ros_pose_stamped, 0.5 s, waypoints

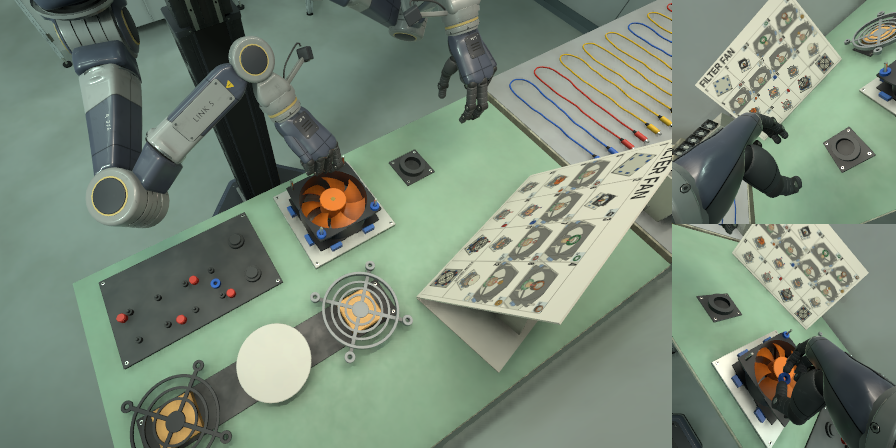R 388 42 101, 0 -1 -100, 91 41 0, 6, tips 18 32 106, 18 61 108, 7 44 67, -10 42 60, -22 40 54. L 423 350 146, 1 0 -100, -100 0 -1, 62, tips 15 -8 124, 23 -85 125, 6 -85 125, -10 -40 66, -22 -39 60. Base. Camera 785 -153 680, -40 24 -88, 51 86 0
right_pose: {position: {x: 0.3884, y: 0.0417, z: 0.1015}, orientation: {x: 0.543, y: 0.840, z: -0.003, w: 0.002}}
right_gripper: {position: 0.0058}
right_thumb: {thumb_x: 0.0182, thumb_y: 0.0317, thumb_z: 0.1061}
right_index: {index_x: 0.0179, index_y: 0.0613, index_z: 0.1081}
right_middle: {middle_x: 0.0065, middle_y: 0.0437, middle_z: 0.0672}
right_ring: {ring_x: -0.0099, ring_y: 0.0416, ring_z: 0.0599}
right_little: {little_x: -0.0215, little_y: 0.0403, little_z: 0.0545}
left_pose: {position: {x: 0.4231, y: 0.3499, z: 0.1464}, orientation: {x: -0.706, y: 0.708, z: -0.003, w: 0.003}}
left_gripper: {position: 0.0617}
left_thumb: {thumb_x: 0.0149, thumb_y: -0.0083, thumb_z: 0.1244}
left_index: {index_x: 0.0234, index_y: -0.0851, index_z: 0.1254}
left_middle: {middle_x: 0.0058, middle_y: -0.0849, middle_z: 0.1255}
left_ring: {ring_x: -0.0102, ring_y: -0.0405, ring_z: 0.0660}
left_little: {little_x: -0.0217, little_y: -0.0389, little_z: 0.0598}
base: {forward: 0.0000, left: 0.0000, turn_left: 0.000}

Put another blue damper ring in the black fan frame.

right_pose: {position: {x: 0.3803, y: 0.1044, z: 0.0909}, orientation: {x: 0.566, y: 0.824, z: 0.002, w: 0.002}}
right_gripper: {position: 0.0025}
right_thumb: {thumb_x: 0.0181, thumb_y: 0.0335, thumb_z: 0.1049}
right_index: {index_x: 0.0189, index_y: 0.0578, index_z: 0.1063}
right_middle: {middle_x: 0.0065, middle_y: 0.0437, middle_z: 0.0682}
right_ring: {ring_x: -0.0099, ring_y: 0.0417, ring_z: 0.0606}
right_little: {little_x: -0.0212, little_y: 0.0403, little_z: 0.0544}
left_pose: {position: {x: 0.4230, y: 0.3503, z: 0.1460}, orientation: {x: -0.706, y: 0.709, z: -0.003, w: 0.003}}
left_thumb: {thumb_x: 0.0150, thumb_y: -0.0083, thumb_z: 0.1244}
left_index: {index_x: 0.0234, index_y: -0.0850, index_z: 0.1255}
left_middle: {middle_x: 0.0058, middle_y: -0.0851, middle_z: 0.1255}
left_ring: {ring_x: -0.0103, ring_y: -0.0404, ring_z: 0.0659}
left_little: {little_x: -0.0216, little_y: -0.0392, little_z: 0.0592}
base: {forward: -0.0001, left: 0.0000, turn_left: 0.000}
